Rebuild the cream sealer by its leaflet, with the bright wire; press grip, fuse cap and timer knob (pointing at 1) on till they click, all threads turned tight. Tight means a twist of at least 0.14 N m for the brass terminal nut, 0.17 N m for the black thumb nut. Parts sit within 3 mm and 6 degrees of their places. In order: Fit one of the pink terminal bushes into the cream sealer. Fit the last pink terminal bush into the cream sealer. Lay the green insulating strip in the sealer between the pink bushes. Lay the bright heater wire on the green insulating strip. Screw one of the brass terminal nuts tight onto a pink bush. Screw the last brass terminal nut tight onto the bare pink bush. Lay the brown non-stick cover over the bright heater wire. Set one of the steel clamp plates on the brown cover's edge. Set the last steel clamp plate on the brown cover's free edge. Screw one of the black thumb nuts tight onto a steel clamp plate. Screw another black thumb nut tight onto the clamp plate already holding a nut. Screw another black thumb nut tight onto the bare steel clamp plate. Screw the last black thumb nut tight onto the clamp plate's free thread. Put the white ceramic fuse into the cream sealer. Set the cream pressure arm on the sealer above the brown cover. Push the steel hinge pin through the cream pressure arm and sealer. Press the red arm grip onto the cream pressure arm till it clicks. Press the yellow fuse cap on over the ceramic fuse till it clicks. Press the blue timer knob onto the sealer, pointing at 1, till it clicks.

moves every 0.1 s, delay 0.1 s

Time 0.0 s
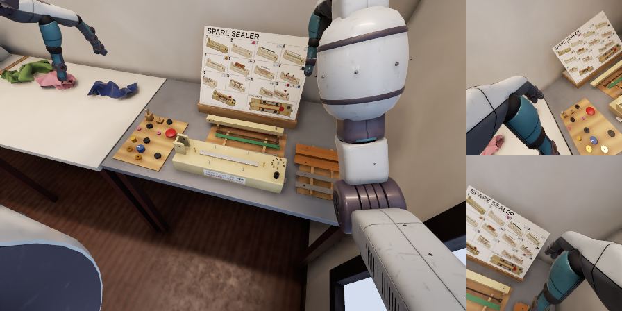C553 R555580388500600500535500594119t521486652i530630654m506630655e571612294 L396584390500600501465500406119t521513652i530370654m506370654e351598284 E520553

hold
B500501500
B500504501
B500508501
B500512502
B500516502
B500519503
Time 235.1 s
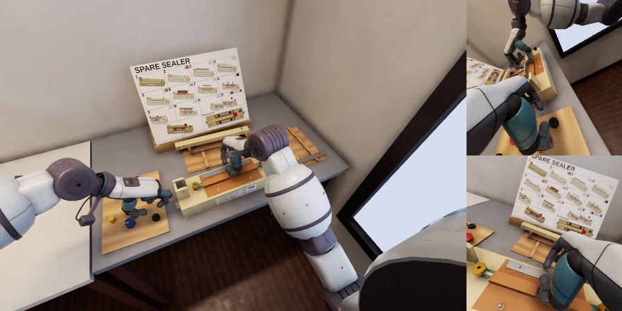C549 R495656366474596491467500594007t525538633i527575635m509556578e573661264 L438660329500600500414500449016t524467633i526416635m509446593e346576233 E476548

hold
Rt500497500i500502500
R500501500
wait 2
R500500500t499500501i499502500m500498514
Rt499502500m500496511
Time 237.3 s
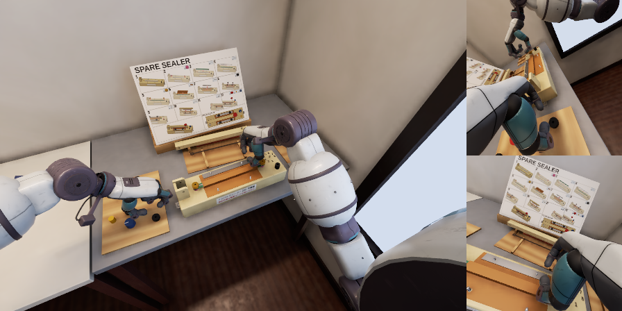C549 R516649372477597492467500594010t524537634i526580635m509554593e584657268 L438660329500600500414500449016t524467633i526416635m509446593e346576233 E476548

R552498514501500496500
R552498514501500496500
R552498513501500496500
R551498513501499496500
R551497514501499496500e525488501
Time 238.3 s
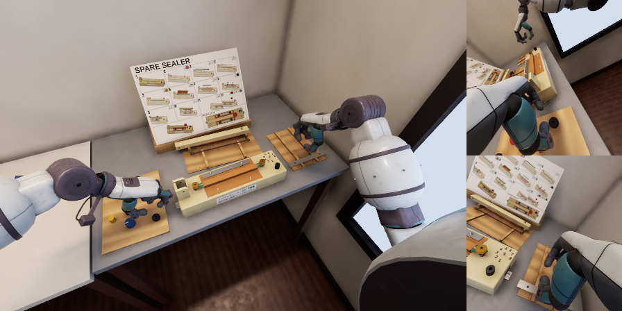C549 R565648385488599495465501594010t524537634i526580635m509554593e611646269 L438660329500600500414500449016t524467633i526416635m509446593e346576233 E476548

R530519508501500498500e506499493
R518525505e499503491
R508525502e497505491
R502520500e497504493
R500516500e497504495
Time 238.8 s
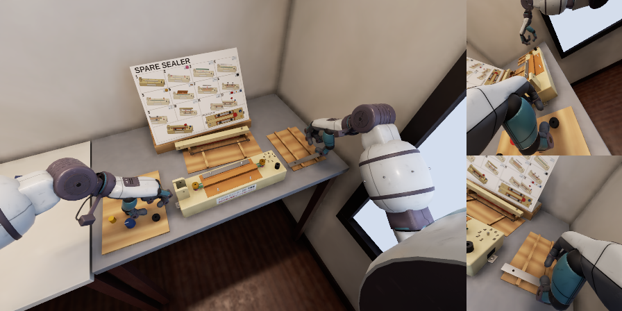C549 R579657389491599496465501594010t524537634i526580635m509554593e615645265 L438660329500600500414500449016t524467633i526416635m509446593e346575233 E476548

R500508500e498502498
Re499500499
hold
hold
hold
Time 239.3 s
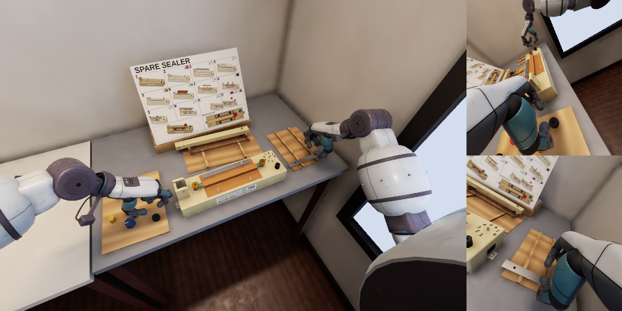C549 R579660389491599496465501594010t524537634i526580635m509554593e614646264 L438660329500600500414500449016t524467633i526416635m509446593e346576233 E476548

R496505499
R493509498
R493515497
R495517498
R498518499
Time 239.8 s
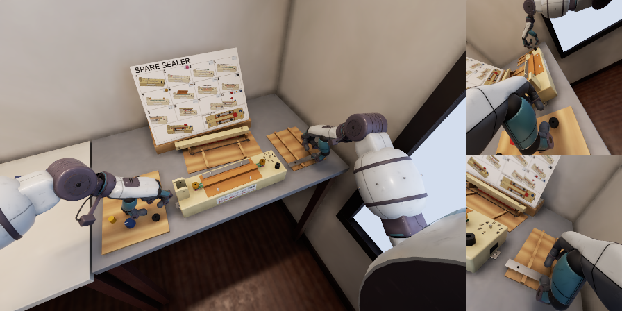C549 R577665388491599496465501594010t524537634i526580635m509554593e613647262 L438660329500600500414500449016t524467633i526416635m509446593e346576233 E476548

R500515500
R501511500
R500508500
hold
hold
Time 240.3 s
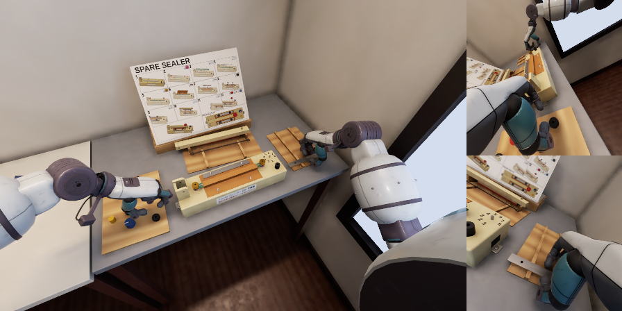C549 R576671388491599496465501594010t524537634i526580635m509554593e611648260 L438660329500600500414500449016t524467633i526416635m509446593e346576233 E476548

R500500500
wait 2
Rt500503500i500497500
Rt501504500i501495500
hold
Rt500503499i500495500
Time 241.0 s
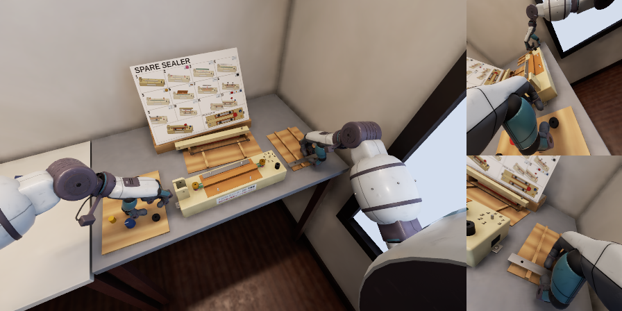C549 R576671388491599496465500594006t524540634i526577635m509554593e611648260 L438660329500600500414500449016t524467633i526416635m509446593e346576233 E476548

Ri500495500
Rt500498500i500499500
Rt500501498i500498498m500500499
Rt501503498i501497498m500499496
Rt501504498i501496498
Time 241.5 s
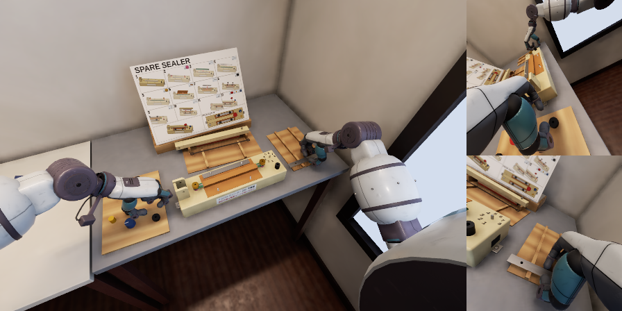C549 R576671388491599496465500594005t524539633i527574635m509554593e611648260 L438660329500600500414500449016t524467633i526416635m509446593e346576233 E476548

Rm500500496
R500497500t501506498i501494498m500500496
R500492500t500506498m500500496
R500485500m500500496
R500478500m500500496
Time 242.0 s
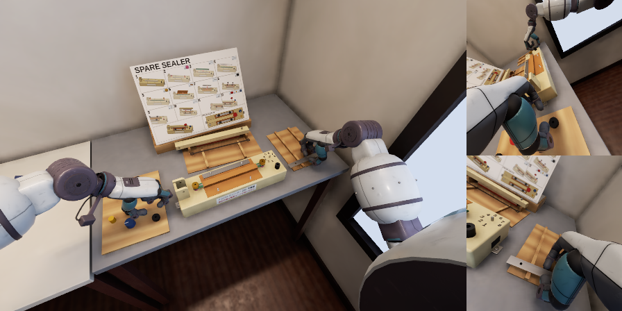C549 R576669388491599496465500594004t524539633i527574636m509554585e612648260 L438660329500600500414500449016t524467633i526416635m509446593e346576233 E476548

R500472500e503495510
R500465500m500500496e504494513
R499459500
R498453499
R489454495m500502499
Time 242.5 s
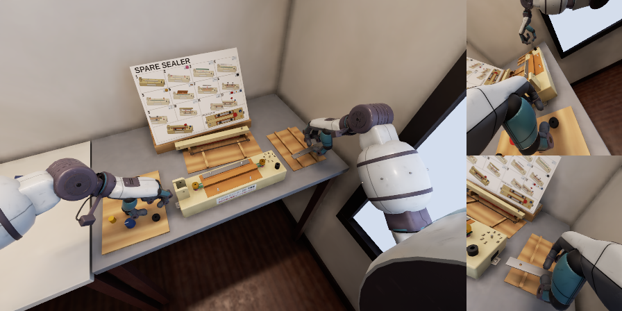C549 R576653387491600496465500594004t524539633i527574636m509554580e614645265 L438660329500600500414500449016t524467633i526416635m509446593e346576233 E476548

R474463487500501501500
R460479479501501502500e487508500
R453494475e480515491
R450504473501500502500
R449507474501500503500
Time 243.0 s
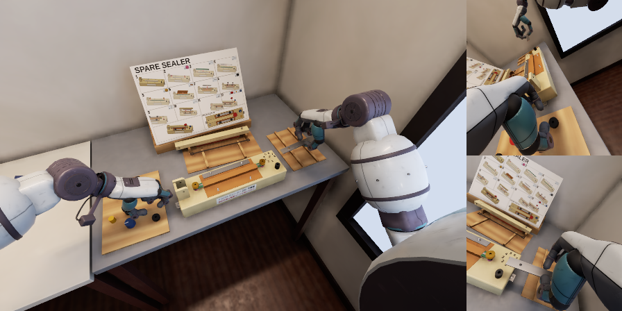C549 R560641379489599498466498594005t524539633i527574636m509556579e612646268 L438660329500600500414500449016t524467633i526416635m509446593e346576233 E476548

R450507474502501503500
R450506474502501503500
R450506473
R450507473501500503500e472515484
R450507473501500503500e470516482
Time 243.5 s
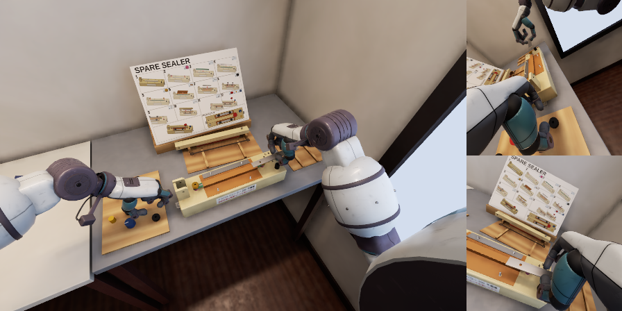C549 R534644366485599501468494594005t524539633i527574636m509556579e600654260 L438660329500600500414500449016t524467633i526416635m509446593e346576233 E476548

R450507473501501503500
R453506475502500502500
R458506478501500502500
R464506481
R470505484501500501500
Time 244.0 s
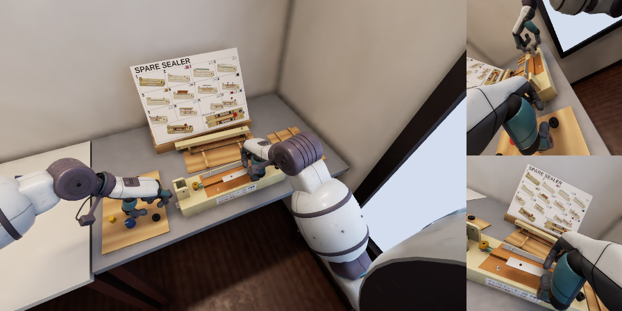C549 R511647354481598503469491595005t524539633i527574636m509556579e586660252 L438660329500600500414500449016t524467633i526416635m509446593e346576233 E476548

R477506488501500501500
R485507492
R492506496
R497504498
hold
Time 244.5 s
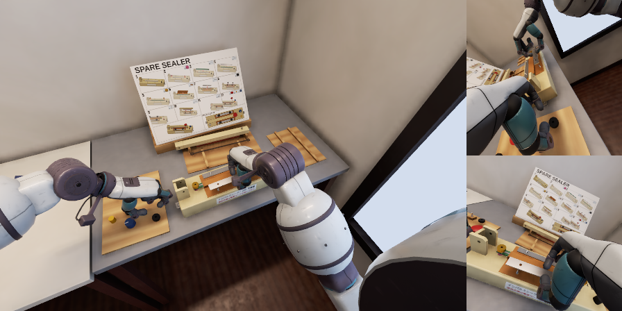C549 R502650350480598504469490595005t524539633i527574636m509556579e580662248 L438660329500600500414500449016t524467633i526416635m509446593e346576233 E476548

hold
hold
R500505500504501503500t502506497m500500499
R500510500508501505500
R500511498507501504500
R500507499
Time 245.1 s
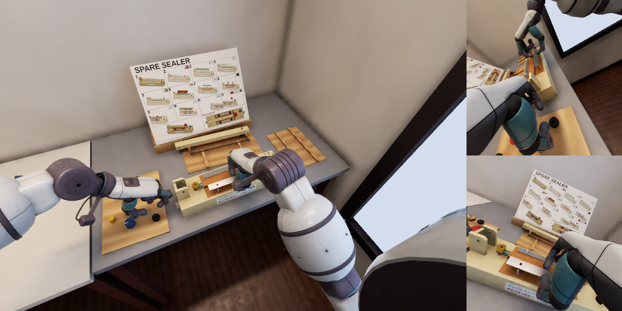C549 R502652350477597509470484594005t524539633i527574636m509556578e581662242 L438660328500600500414500449016t524467633i526416635m509446593e346576232 E476548

R500504500
hold
hold
hold
hold
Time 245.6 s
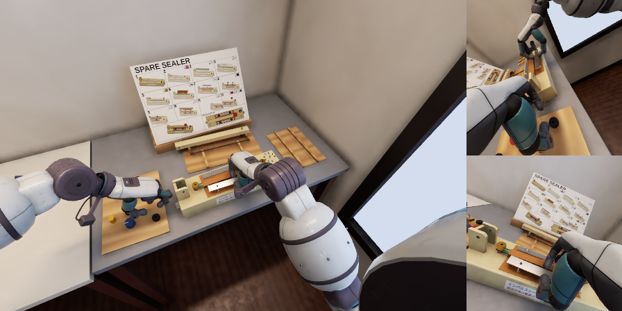C549 R502654350476596512471481594005t525539633i527574636m509556578e582662238 L438660328500600500414500449016t524467633i526416635m509446593e346576232 E476548

R500499499501498501500
R500499499501496502500
R501500499501496502500
R501501500500496502500
R501501500500497501500
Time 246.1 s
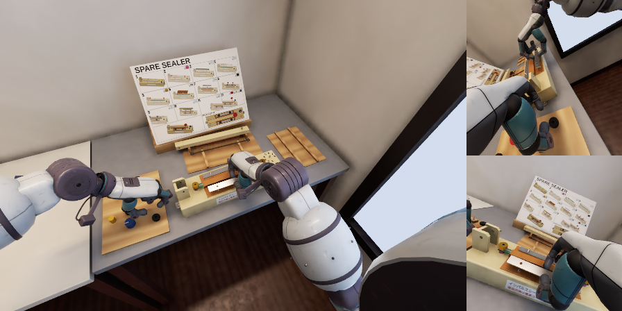C549 R502653349474596512468479592005t525539633i527574636m509556578e585661238 L438660329500600500414500449016t524467633i526416635m509446593e346576233 E476548

hold
R500500500
hold
hold
R500500500
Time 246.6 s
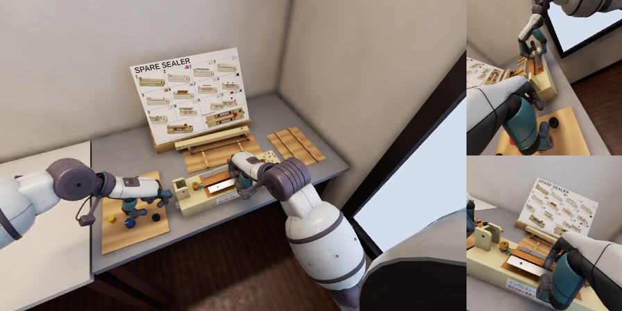C549 R502654349472595511465479591005t525539633i527574636m509556578e587661238 L438660329500600500414500449016t524467633i526416635m509446593e346576233 E476548

R500501500500501499500
R499502500
R499503500
R500503500
R500503500
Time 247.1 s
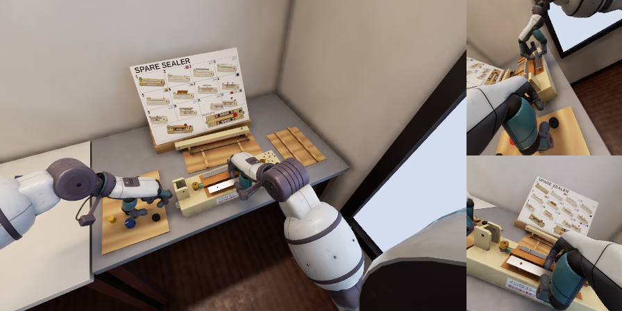C549 R502655350473596512466479592005t525539633i527574636m509556578e586661238 L438660329500600500414500449016t524467633i526416635m509446593e346576233 E476548

R500503500
R500503500
R500503500
R500502500
hold
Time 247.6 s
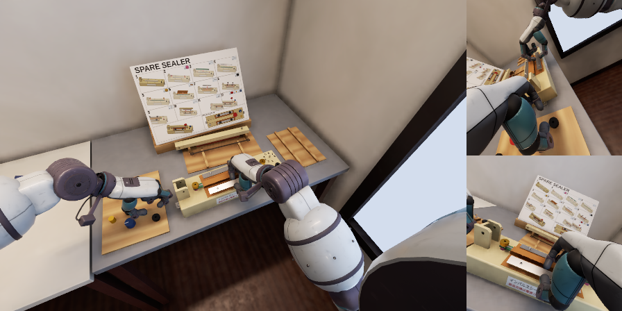C549 R502656350473596512466479592005t525539633i527574636m509556578e586661237 L438660329500600500414500449016t524467633i526416635m509446593e346576233 E476548

hold
R500500500
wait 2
Rt500503499i500497498 Lt500502500i500498500
R500499500t499500500i500499500
Rt500499500i500501500
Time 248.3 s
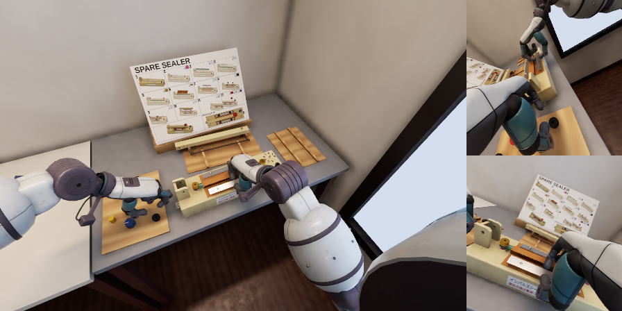C549 R502657350473596512466479592005t525539633i527574636m509556578e586661237 L438660329500600500414500449017t524468633i526415635m509446593e346576233 E476548

R500498500
R500498500t501498500i500504500m500499502
R500497500t500497500i499506500m500499507
R500495500
R500492500t499499500m500500507
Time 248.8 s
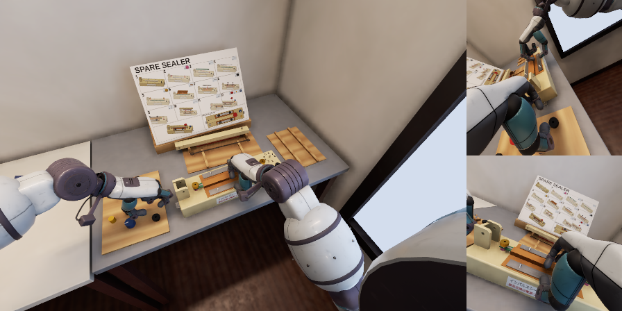C549 R502655350473596512466479592010t525537633i526578636m509555583e586661237 L438660329500600500414500449019t524469633i526415635m509446593e346576233 E476548

R502489501m500500507
R506486501500500499500m500500507
R513484503t500501500
R521483506500501498500
R531482509499502498500
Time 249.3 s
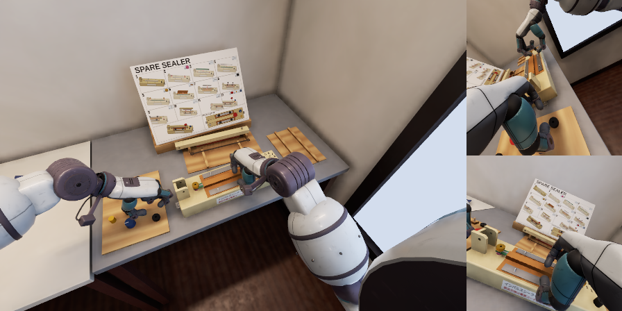C549 R506649350474596512466480592011t524536633i526580636m509555592e587661241 L438660329500600500414500449019t524469633i526415635m509446593e346576233 E476548

R538480510498503497500
R543478511497503497500
R546478512497503496500e522490520
R547477513497504495500
R547477513497504495500
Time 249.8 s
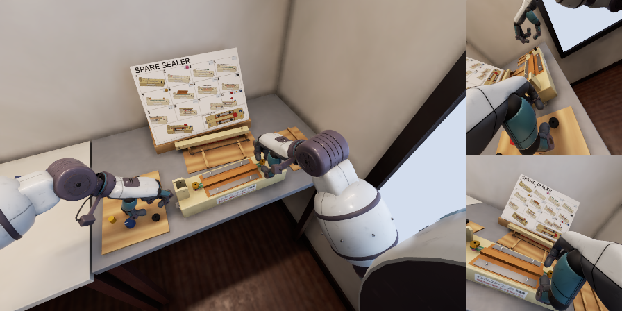C549 R523640355479597510469484594010t524537633i526580636m509555592e598656249 L438660329500600500414500449019t524469633i526415635m509446593e346576233 E476548

R547476513497504495500
R548476513497504494500
R548476513497505494500
R548477513497505494500
R547477513497504495500
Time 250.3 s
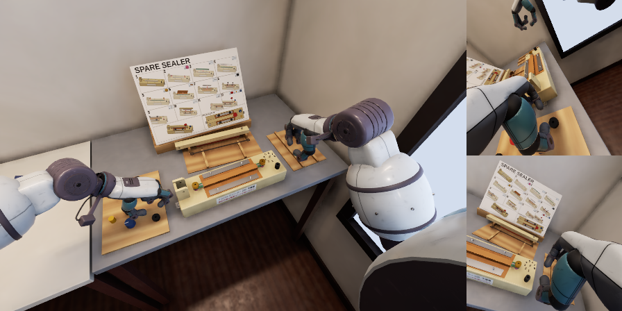C549 R550627361489599506476492597010t524537633i526580636m509555592e610649259 L438660329500600500414500449019t524469633i526415635m509446593e346576233 E476548

R547477513497504495500 L500501500
R546477513498504495500e519482517 L501506498
R545479512498504495500 L502512495
R541480510498503496500 L502517495
R537482509498502497500e527477508 L501519496
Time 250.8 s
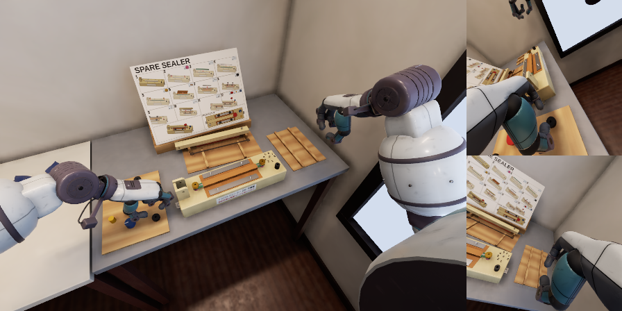C549 R574617367497600502482498598010t524537633i526580636m509555592e620640268 L438663328500600500414500449019t524469633i526415635m509446593e346577232 E476548

R531485508499502497500e532473503 L501517498
R525488507e527477501 L500514499
R519491505e514487501 L500511500
R514494503e505495501 L499509500
R507496502 L499504501
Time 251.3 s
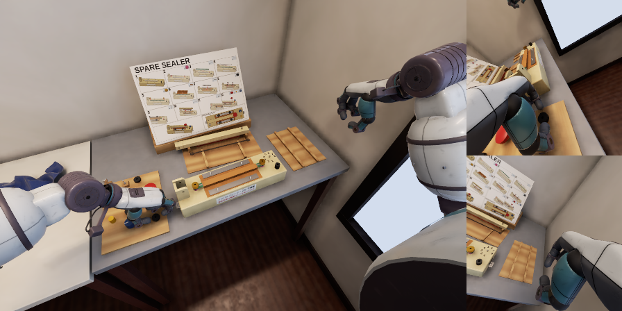C549 R587610371500600500484500599010t524537633i526580636m509555592e632630270 L438670327500600500414500449019t524469633i526415635m509446593e347580232 E476548

R502499501 L500502500
hold
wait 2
Lt500497500i500504500
Lt500495500i500505500
Li500505500
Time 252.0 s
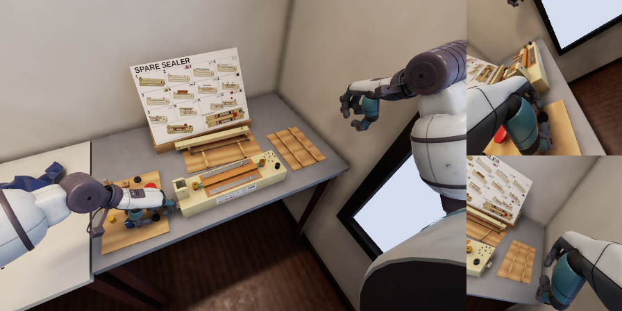C549 R589609371500600501484499599010t524537633i526580636m509555592e633630270 L438671327500600500414500449018t524469633i526415635m509446593e348581233 E476548

Li501505500
Li501505500
Lt500498500i501505500
Lt500501499i500501499
Lt500499499i500502498m500500497
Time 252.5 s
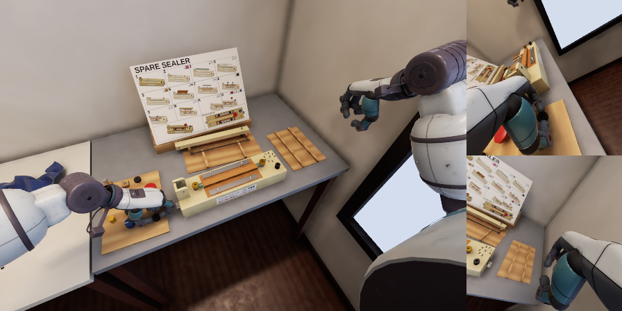C549 R589609371500600501484499599010t524537633i526580636m509555592e633630270 L438671327500600500414500449010t524465633i526422636m509446593e348581233 E476548

Lt500498498m500501496
Lt501496499i501504499
L500497500m500500496
L500493500m500500496
L500486500t500496499i500504499m500500496
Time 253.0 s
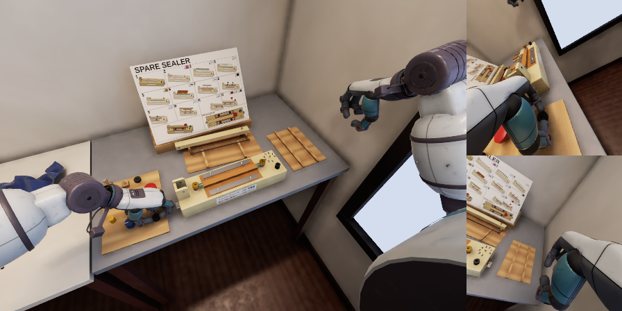C549 R589609371500600501484499599010t524537633i526580636m509555592e633630270 L438671327500600500414500449009t524464633i527423635m509447589e348581232 E476548

L500481500m500500496
L500475500
L500470500m500500496e495484499
L501463501e495481499
L502457502m500499497e495480500
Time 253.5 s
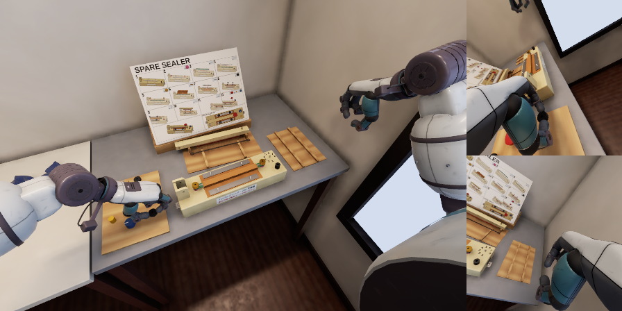C549 R589609371500600501484499599010t524537633i526580636m509555592e633630270 L438661327500600500414500449009t524464633i526423636m509446583e346576231 E476548

L508457507500501500500e499483508
L518462516500502500500e504487522
L529471526500503500500m500499499e512493537
L536484534500503500500e518499546
L539493537500504500500e523503550
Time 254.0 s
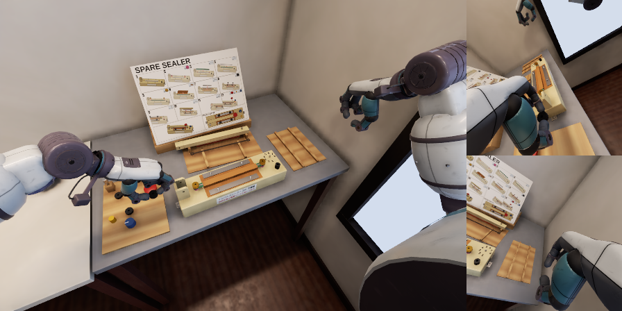C549 R589609371501600501484499599010t524537633i526580636m509555592e633630270 L445641333500600501413500450009t524464633i526423636m509445579e347569239 E476548

L540496537500504500500e526504549
L540495535500504500500e528503547
L540495535501504500500e530503545
L539497535501504500500e531504543
L539500535501503499500e532505540
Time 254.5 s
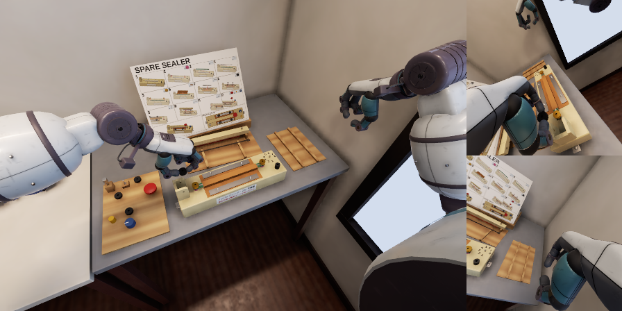C549 R589610371501600501484500599010t524537633i526580636m509555592e633630270 L465638350500600500410500457010t524464633i526423636m509445579e360570263 E476548

L533507531501503499500e530507533
L525518523
L515526513501501500500
L507529505
L501524502
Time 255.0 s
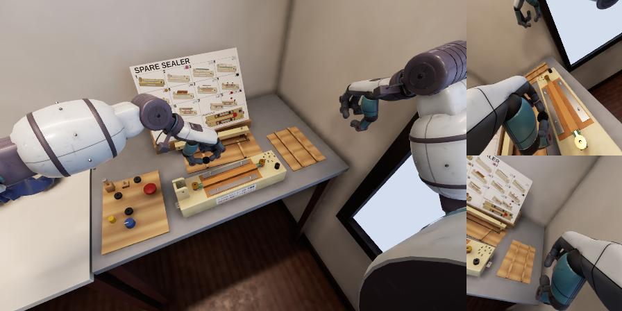C549 R588610371500600500484500599010t524537633i526580636m509555592e632630270 L480644364501600500408501461010t524464633i526423636m509445579e374575278 E476548

L499519500
L499512500
hold
hold
hold
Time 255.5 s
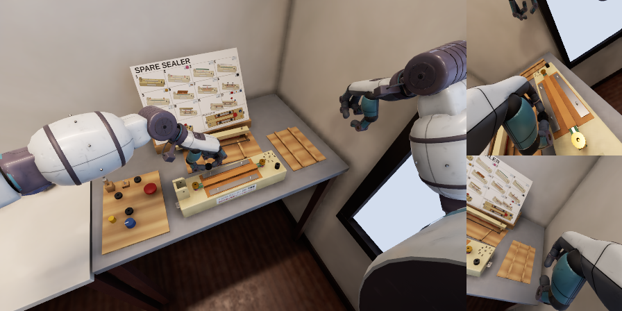C549 R589610371500600501484499599010t524537633i526580636m509555592e633630270 L480652364501600501408501461010t524464633i526423636m509445579e376580278 E476548

hold
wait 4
L500501499
L502501497501500501500
L503502495e499497501
L504502495e499497500
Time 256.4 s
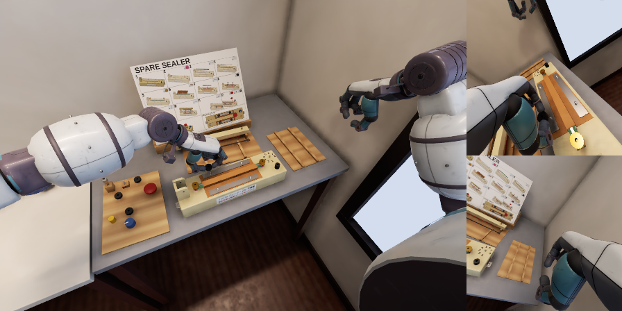C549 R589610371500600501484499599010t524537633i526580636m509555592e633630270 L481653363500600501408501461010t524464633i526423636m509445579e376580278 E476548

L502502496e499499499
L502502497e499501499
L501503498
L500503499
L500502500
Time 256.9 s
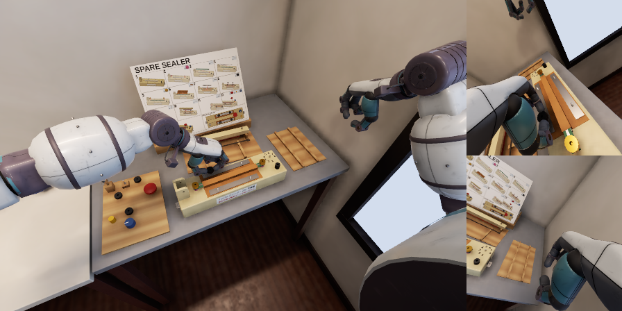C549 R589610371500600500484500599010t524537633i526580636m509555592e633630270 L482654362500600502408501461010t524464633i526423636m509445579e375580278 E476548

L500503500
L500504499
L500503500
L500503500
L500503500
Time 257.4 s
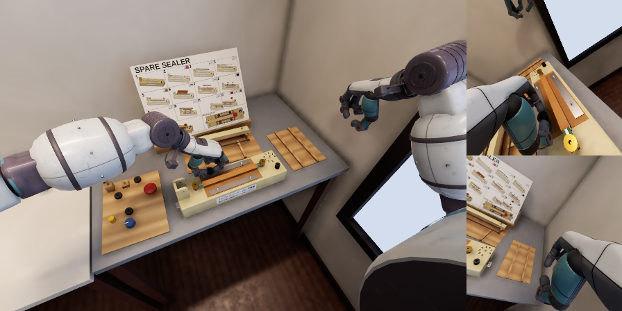C549 R589609371500600501484499599010t524537633i526580636m509555592e633630270 L482655362500600502408501461010t524464633i526423636m509445579e376580277 E476548

L500503500
L500503500
L500502500
L500502500
L500503500
hold
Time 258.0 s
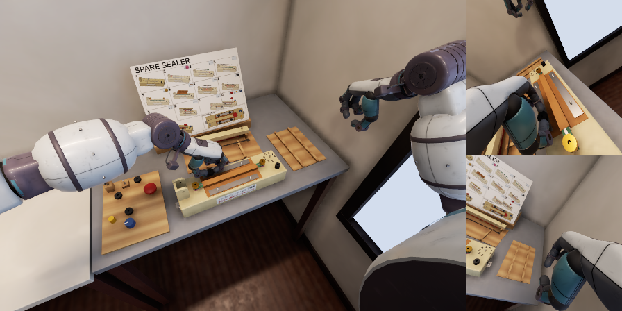C549 R589609371500600501484499599010t524537633i526580636m509555592e633630270 L482656362500600502408501461009t524464633i526423636m509445579e376581278 E476548

hold
L498501505t501497500
L495500509t500499500i500502499
L488500509t499500500i500499500
L484500504t499500499
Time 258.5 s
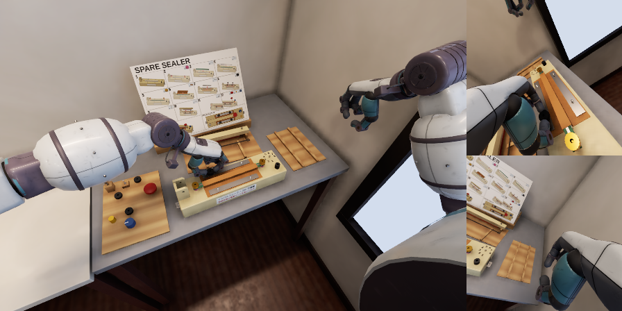C549 R589609371500600501484499599010t524537633i526580636m509555592e633630270 L481656364500600502408501461010t525464633i526423636m509445579e376581278 E476548

L493501486t500502500e490497490
L507501472i500501499e490497490
L521501477t500503500i501503498e501500501
L524502496i501507497e511503511
L513498522t500501500i500501499m500500502e517501517
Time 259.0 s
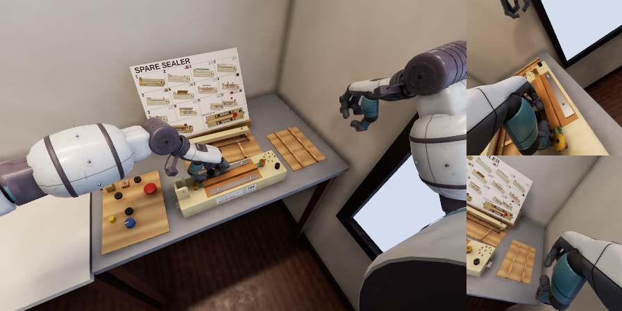C549 R589610371500600501484500599010t524537633i526580636m509555592e633630270 L483657358500600502408501460014t524466632i526420635m509445579e374581276 E476548

L495500533t500499500i500499500e514501513
L478500524i500498500m500501504e500500499
L472502507t492496499i500498500e488500488
L488505482t494497499m500501503e484501484
R500500500 L507501468t498499500m500500505e487500487
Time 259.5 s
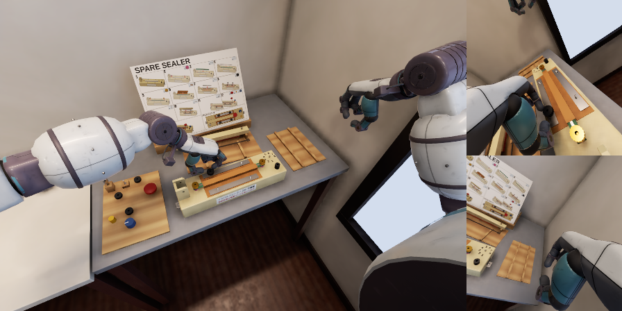C549 R589610371500600501484500599010t524537633i526580636m509555592e633630269 L478657364500600501408501460014t525466633i526418635m509446583e376581277 E476548

L523499476500501500500m500500505e501500501
L525500496t501500500i501506498e512501512
L512499523i500502500m500500503e517501517
L494501534e514501513
L477499524t498499500m500500502e500500499
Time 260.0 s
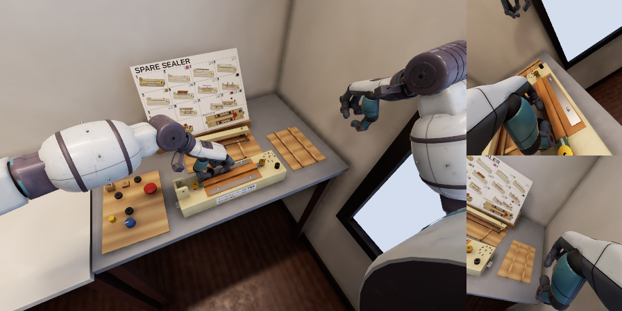C548 R589609371500600501484499599010t524537633i526580636m509555592e633630271 L486657361500600501408501461015t526467633i526418635m509446589e377581280 E476548

L474500506e489499489
L489503479t496497499e484499485
L507500467t499499500m500500502e487499488
L523499476e501500501
L525501497i501506497e513502512
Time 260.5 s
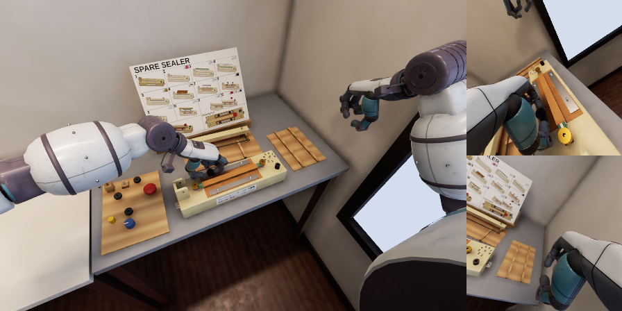C549 R589610371500600500484500599010t524537633i526580636m509555592e633630269 L480657359500600502408501461016t523465633i525412637m509446591e374581275 E476548

L512499523i500502499e518501517
L494501533e513502513
L477500524i500499501e499500500
L475500505t493495498e489500490
L489501479e484498484
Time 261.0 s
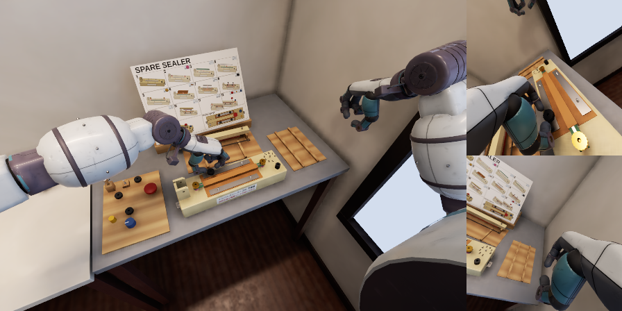C549 R589609371500600501484499599010t524537633i526580636m509555592e633630270 L480657366500600502408501461014t525467634i526418635m509446592e378581279 E476548

L507500467e488498487
L523500477m500500501
L525501497t501500500i501507497
L512499523i500502499
L494501533
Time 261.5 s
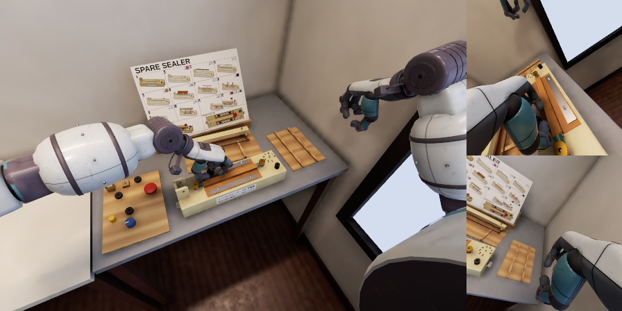C548 R589609371500600501484499599010t524537633i526580636m509555592e633630271 L484657359500600502408501461013t524465633i526418635m509446593e376582278 E476548

L477500524e499498501
L475500505e489497491
L489502480t497497499e484497485
L507500467t499499500e487499487
L522500476e501500501
